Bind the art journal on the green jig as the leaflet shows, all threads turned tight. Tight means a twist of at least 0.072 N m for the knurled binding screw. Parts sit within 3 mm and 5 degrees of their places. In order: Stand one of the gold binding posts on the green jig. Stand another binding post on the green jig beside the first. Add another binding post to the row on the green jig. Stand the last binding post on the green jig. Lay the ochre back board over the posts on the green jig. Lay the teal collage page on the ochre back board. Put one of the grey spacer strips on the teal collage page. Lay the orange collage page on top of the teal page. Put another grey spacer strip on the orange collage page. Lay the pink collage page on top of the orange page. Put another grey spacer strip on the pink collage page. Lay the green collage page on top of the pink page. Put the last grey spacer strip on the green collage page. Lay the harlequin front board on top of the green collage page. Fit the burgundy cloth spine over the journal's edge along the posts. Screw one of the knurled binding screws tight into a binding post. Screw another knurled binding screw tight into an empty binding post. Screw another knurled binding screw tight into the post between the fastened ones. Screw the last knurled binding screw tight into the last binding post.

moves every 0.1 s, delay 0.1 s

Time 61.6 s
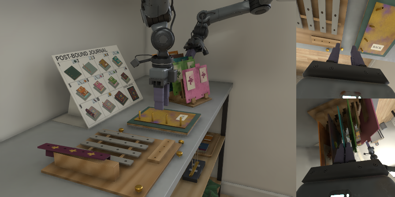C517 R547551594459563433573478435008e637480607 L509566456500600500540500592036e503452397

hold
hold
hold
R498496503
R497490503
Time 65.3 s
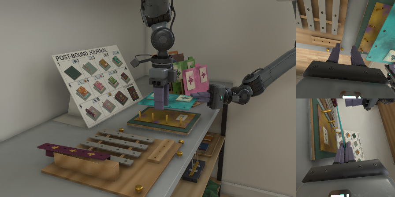C517 R540573504404496472505400498007e666523531 L509566456500600500540500592036e503452397

R500500500
hold
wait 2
R498502497
R496505493
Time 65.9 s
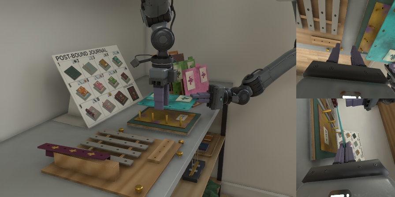C517 R540573504404496472505400498007e666523531 L509566456500600500540500592036e503452397

R494507489500501501500
R493508488
R495507491
R498505497
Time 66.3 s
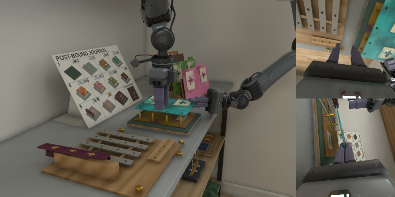C517 R537576499404495473506400498007e662525529 L509566456500600500540500592036e503452397

R500503500
R500501500
hold
hold
hold
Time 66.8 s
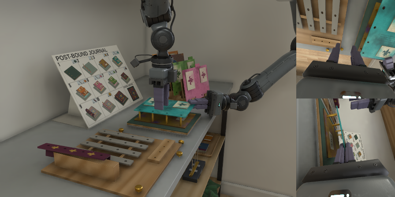C517 R537578499404495472505400498007e660525528 L509566456500600500540500592036e503452397

R500501500
R500502500500501500500
R499502500
R499503500
R500502500
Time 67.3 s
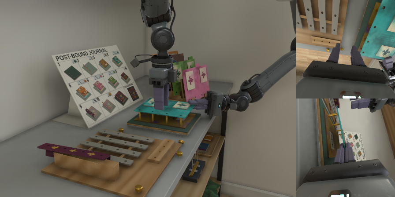C517 R537578499404495473505400498007e660525527 L509566456500600500540500592036e503452397

R501501499
hold
R501501500
R500501501
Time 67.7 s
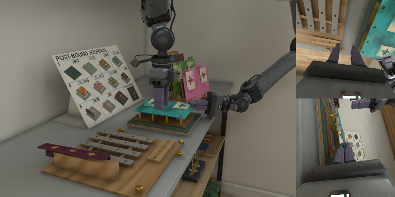C517 R537579498404495473506400498007e659525527 L509566456500600500540500592036e503452397

hold
R499501501
R499501500
hold
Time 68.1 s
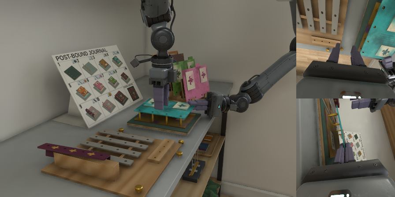C517 R537579499404495473506400498007e659525528 L509566456500600500540500592036e503452397

R501502500
R501504500
R500506500
hold
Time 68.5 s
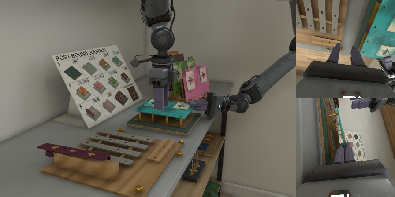C517 R537579499404494473507400499007e659526527 L509566456500600500540500592036e503452397

hold
hold
R501496500502500497500
R501489499503499496500
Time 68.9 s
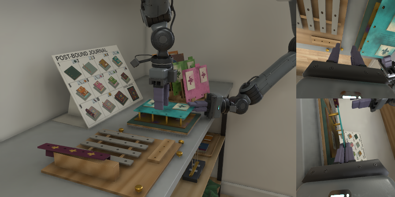C517 R537580499404493473507400499007e658526527 L509566456500600500540500592036e503452397

R501487500
R500489501
R500493502
R501496504
